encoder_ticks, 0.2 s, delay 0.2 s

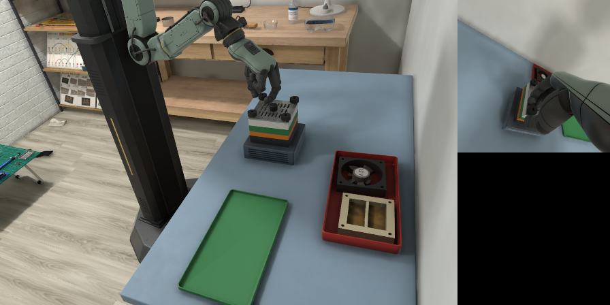R joints 4 -14 133 -3 -83 4, 458 -16 151, -1 -1 -100, 99 -14 -1, 28, tips 19 32 149, 31 79 150, 8 80 149, -13 51 70. Torso joints 757. Camera 876 -818 623, -46 66 -60, 86 50 -12
2090,1893,3563,2015,1102,2089,28,19,32,149,31,79,150,8,80,149,-13,51,70,757

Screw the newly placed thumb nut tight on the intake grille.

2230,1939,3524,2288,1030,1689,25,19,36,149,31,76,149,8,79,150,-13,48,79,757
